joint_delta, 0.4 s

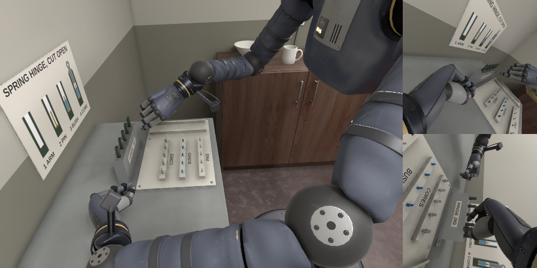R joints 20 28 -43 111 10 -44 -29, 566 -73 103, 75 -15 -64, 31 94 15, 5, tips 15 33 124, 15 61 126, 7 44 72, -10 40 65, -22 39 59. L joints 44 30 -51 46 135 -63 -26, 592 138 67, -37 -86 -34, -92 40 0, 0, tips 14 -39 123, 21 -49 125, 4 -49 125, -12 -51 122, -28 -53 110. Torso joints 790. Base. Camera 436 547 499, -4 -81 -58, -100 7 -3

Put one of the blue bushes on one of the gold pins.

R416329556517322347672499t500501500i500500500m499500503r500500500l500500500 L500499500498500499499500t500497499i501498500m500500499r500500500l500500500 B500500500
